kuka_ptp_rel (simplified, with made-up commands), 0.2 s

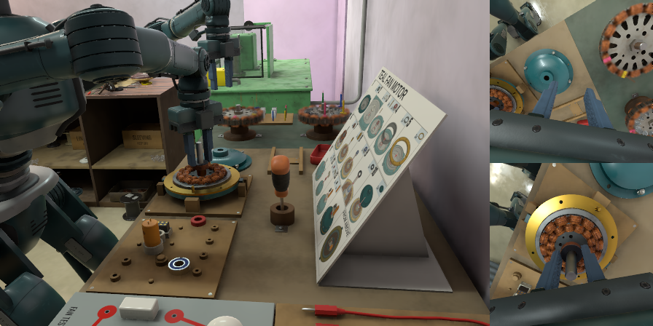R joints 100 6 -102 96 -80 78 -48, 386 53 83, -1 0 -100, 69 72 0, 32. L joints 98 73 -79 113 100 -106 2, 387 340 196, 0 -1 -100, 64 77 0, 43. Torso joints 333. Base. Camera 616 -747 386, -15 92 -36, 99 14 -5

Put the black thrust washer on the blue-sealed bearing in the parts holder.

R: PTP_REL {A1 0.98, A2 0.17, A3 0.97, A4 0.04, A5 1.02, A6 1.01, A7 -0.15}
R: GRIP(29.9)
L: PTP_REL {A1 0.02, A2 0.03, A3 0.01, A4 0.06, A5 0.02, A6 0.00, A7 0.02}
